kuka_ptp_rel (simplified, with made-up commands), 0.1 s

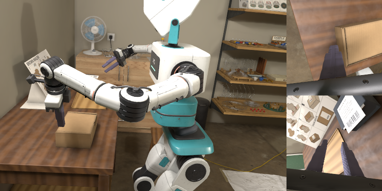R joints 102 101 -115 46 158 -79 -10, 361 -693 151, 75 42 -51, -41 -30 -86, 34. L joints 84 44 -74 82 -79 90 -147, 527 192 146, -3 -34 -94, -9 -93 34, 0. Torso joints 330. Base. Camera 371 1118 604, -16 -93 -33, -99 14 9

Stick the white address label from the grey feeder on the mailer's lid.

R: PTP_REL {A1 6.06, A2 0.04, A3 -7.83, A4 -1.43, A5 2.11, A6 1.22, A7 0.89}
L: PTP_REL {A1 -0.38, A2 0.12, A3 -0.11, A4 0.24, A5 -0.20, A6 -0.42, A7 -0.04}
SET_torso({t1 4.0})
